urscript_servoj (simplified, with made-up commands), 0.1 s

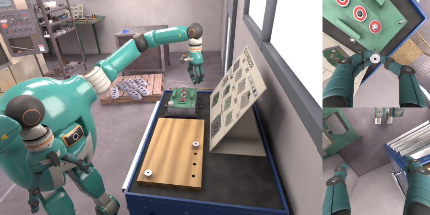R joints 109 68 -55 122 114 -103 -6, 367 -149 1074, 0 0 -100, 0 100 0, 126, tips 0 -75 146, 12 74 147, -12 74 147. L joints 124 118 -95 88 -76 102 147, 352 597 1066, 0 -1 -100, -88 48 0, 15, tips 0 16 145, 12 -16 146, -12 -17 146. Torso joints 437. Base. Camera 842 -281 1534, -54 66 -52, 80 59 -8
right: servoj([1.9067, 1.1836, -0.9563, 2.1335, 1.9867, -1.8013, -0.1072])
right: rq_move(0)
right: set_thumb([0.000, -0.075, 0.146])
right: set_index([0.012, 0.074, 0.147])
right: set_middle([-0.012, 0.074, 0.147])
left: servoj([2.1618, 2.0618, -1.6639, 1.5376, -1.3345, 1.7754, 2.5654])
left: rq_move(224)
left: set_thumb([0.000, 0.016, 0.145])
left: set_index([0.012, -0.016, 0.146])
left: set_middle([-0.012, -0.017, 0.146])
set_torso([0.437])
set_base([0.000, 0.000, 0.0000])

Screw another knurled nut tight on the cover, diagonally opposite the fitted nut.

right: servoj([1.9065, 1.1833, -0.9566, 2.1327, 1.9863, -1.8014, -0.1077])
left: servoj([2.1435, 2.0809, -1.6788, 1.5780, -1.3290, 1.7379, 2.5790])
left: rq_move(254)
left: set_thumb([0.000, 0.003, 0.140])
left: set_index([0.012, -0.006, 0.142])
left: set_middle([-0.012, -0.007, 0.144])
set_base([0.000, 0.000, -0.0001])
